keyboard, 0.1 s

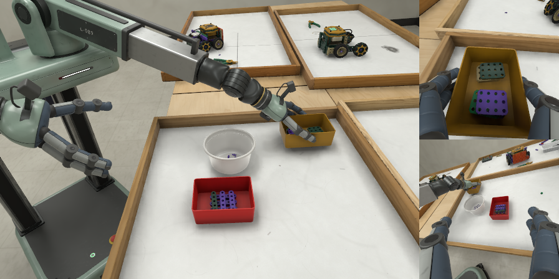R -213 276 423, 83 48 28, 17 26 -95, 126, tips 0 -75 146, 12 74 147, -12 74 147. L 237 473 697, 79 61 0, 0 0 -100, 94, tips 0 57 146, 12 -55 147, -12 -53 147. Camera 524, -5 58 81, 100 8 0

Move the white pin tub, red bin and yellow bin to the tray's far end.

L> f1 x15
